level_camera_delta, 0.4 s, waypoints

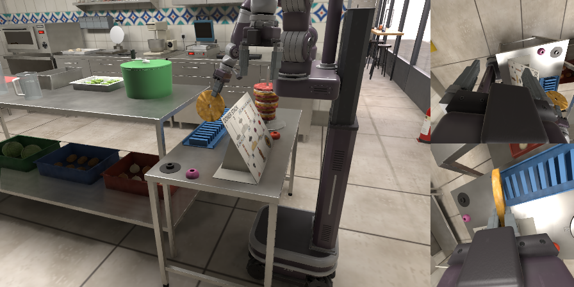R -9 368 1404, -40 91 -4, 44 24 87, 14. L 120 160 831, -5 100 -8, -75 2 67, 94. Base. Camera 1328, -1 41 91, 100 3 0

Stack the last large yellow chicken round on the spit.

R591448604470520531486 L502499500500500500500 B500500500
